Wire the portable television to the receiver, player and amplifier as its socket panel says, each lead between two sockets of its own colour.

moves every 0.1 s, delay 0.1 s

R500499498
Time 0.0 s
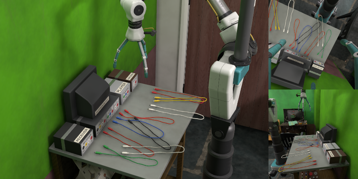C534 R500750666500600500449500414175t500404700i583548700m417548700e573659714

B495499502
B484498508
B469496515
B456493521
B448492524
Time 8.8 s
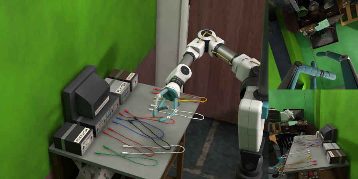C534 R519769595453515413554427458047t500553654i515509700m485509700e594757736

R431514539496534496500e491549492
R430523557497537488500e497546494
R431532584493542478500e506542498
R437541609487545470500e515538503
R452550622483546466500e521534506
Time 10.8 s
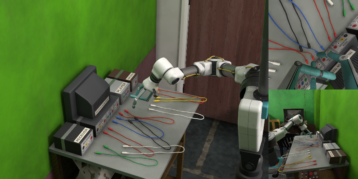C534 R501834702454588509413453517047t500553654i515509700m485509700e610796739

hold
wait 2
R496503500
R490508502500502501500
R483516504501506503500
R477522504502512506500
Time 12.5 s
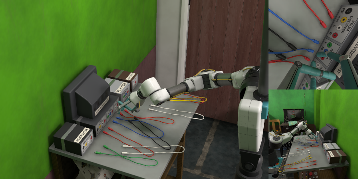C534 R481850709447579531432439540047t500553654i515509700m485509700e599809727

hold
R500505499
R500512499
R500521499500499500500e506506500
R501526499e507507499
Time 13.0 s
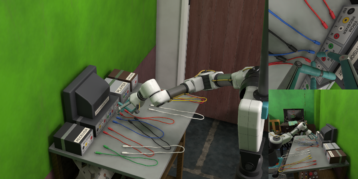C534 R481853709447579531432439540047t500553654i515509700m485509700e599810726

R501524499
R501518498
R500510498
R501504499
hold
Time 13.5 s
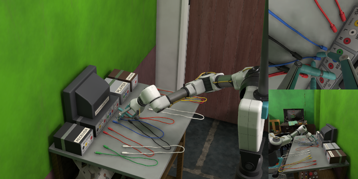C534 R481861709447579531432439539047t500553654i515509700m485509700e601813725

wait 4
R500498499
hold
hold
R500498499i494496499m506496499
hold
Ri494496499m506496499
Ri494497499m506497499
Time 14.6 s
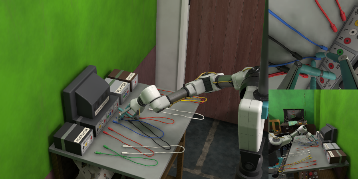C534 R481861709447579531432439539040t500553654i511506699m489506699e601813725

Ri494497499m506497499
Ri494497499m506497499
Ri493497499m507497499
Ri492498498m508497498
Ri490498497m510498497
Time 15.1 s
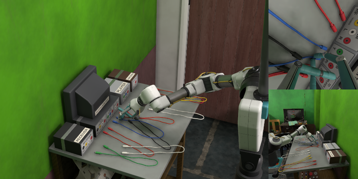C534 R481861709447579531432438539035t500553654i508504699m492504699e601813725

Ri488498496m512498496
hold
Ri488499496m512499496
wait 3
R500498499
hold
R501496499
R503491498
R506486500
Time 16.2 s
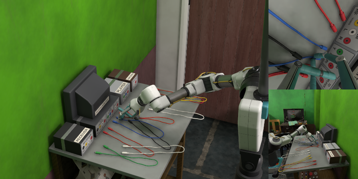C534 R481861709447579531432439539035t500553654i508504700m492504700e601813725

R513483510500499500500
R519483524500498500500
R523486539499497499500e532484527
R524490548499496499500e537481528
R524493554499495498500e539479527
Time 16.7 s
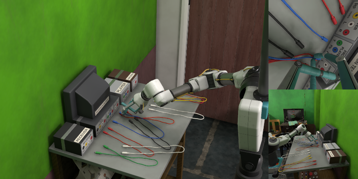C534 R486855715446579529431439538035t500553654i508504700m492504700e608810731

R525495555499495498500e540479525
R525495555499495498500e539479522
R524495554499496498500e536479519
R519494549500497499500
R513494542500498499500
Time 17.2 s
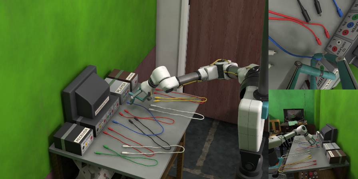C534 R496854739447581524427442534035t500553654i508504700m492504700e624801741

R506495531
R501496521
R499497510
hold
hold
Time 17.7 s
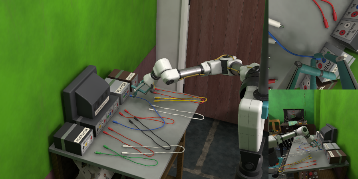C534 R499852752447582523425442533035t500553654i508504700m492504700e629797744

hold
R497499500501500501500
R494500502
R492500503501499501500
R491500503
R492499503500500501500
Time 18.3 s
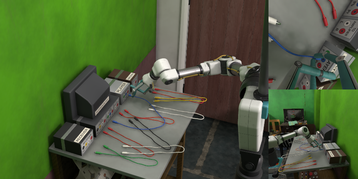C534 R498853753446581524426441533035t500553654i508504700m492504700e628797744

R494499502500500501500
R495498501
R496498501
hold
hold
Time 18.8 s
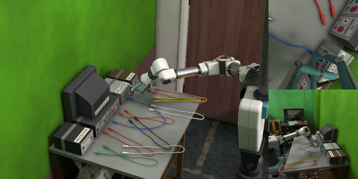C534 R495853755446581524426441532030t500553654i504504698m495504698e626798743

hold
hold
Ri506503500m494503500
hold
Ri507503501m493503501
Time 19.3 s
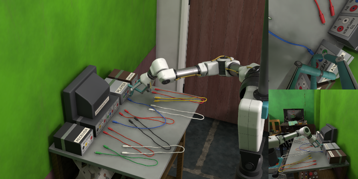C534 R494853755446581524426441532033t500553654i506505698m494505698e625798743

Ri507503501m493503501
hold
hold
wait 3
Ri497498500m504498500
hold
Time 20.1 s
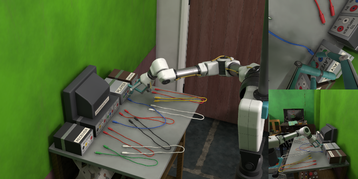C534 R494853755446581524426441532046t500553654i515509699m485509699e625798743

Rm503498500
hold
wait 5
R500502496500505500500
R500504494501510501500
R500506493501515501500
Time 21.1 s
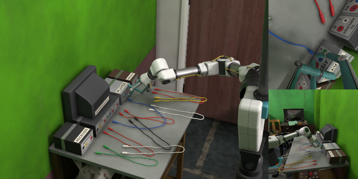C534 R494853755446581524427441533041t500553654i512507699m489506699e625798743

R500506493501517501500
R499507492501519501500
R499508493501519501500
R499510493501516501500e484512489
R500512494501513501500e488510491
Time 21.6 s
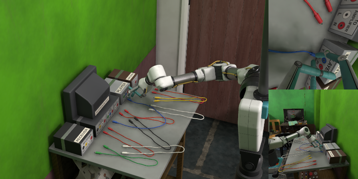C534 R494856753452580537438440550041t500553654i512507699m489506699e619804739

R500512496
R500511497
R501507499
R501503499
hold
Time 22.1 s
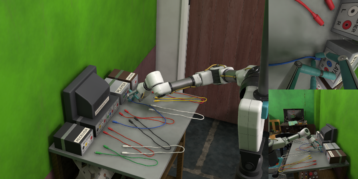C534 R494861752456579543444439556041t500553654i512507699m489506699e616808736

hold
Ri493496499m507496499
hold
Ri493496499m507496499
Ri493496498m508496498
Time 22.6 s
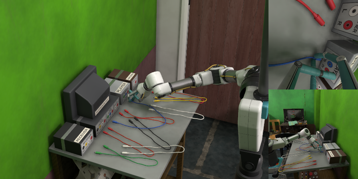C534 R494862752456579543444439556036t500553654i508504699m492505699e616808736

Ri491496497m509496497
Ri490496496m510496496
Ri489497496m511496496
Ri488498496m511497496
Ri488499496
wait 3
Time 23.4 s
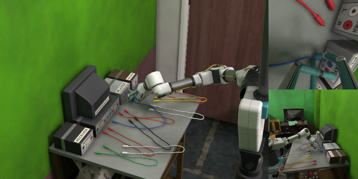C534 R495862752456579543444439556035t500553654i508504699m492504699e616808736

R500498499
R500497499
R501496499
R504494498500499500500
R508491497500497500500
R512489496500492499500
R514487496500486499500
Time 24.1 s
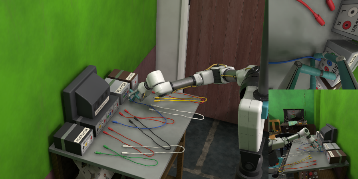C534 R496860752456579542443439555034t500553654i508504699m492503699e617807737

R514487497499483499500
R513487499499482498500
R509486502498482498500
R505484504498482498500
R500487506499487499500
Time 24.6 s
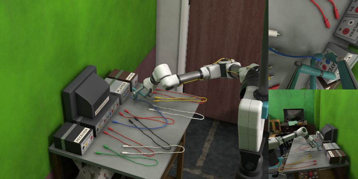C534 R500855751449581529430441540034t500553654i508504699m492503699e627801742

R497491505499492499500
hold
R498497501
hold
hold
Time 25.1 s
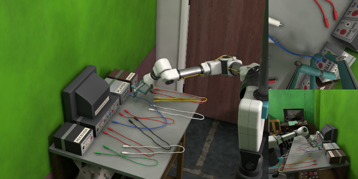C534 R499853752447582523426442533034t500553654i508504699m492503699e629798744

hold
R497498500500498500500
R494498502500496499500
R491498504500494499500
R491499505500494499500
R492499504500496499500
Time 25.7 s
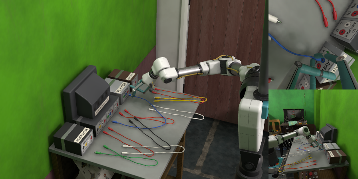C534 R497853753447582520423443530034t500553654i508504699m492503699e628797744

R494499503
R495499501e494497500
R496499500
hold
hold
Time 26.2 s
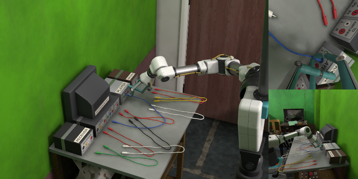C534 R495853755447583519422444528034t500553654i508503699m492501699e625796744

hold
R497497500
R494496500
hold
Ri489501497m510503497
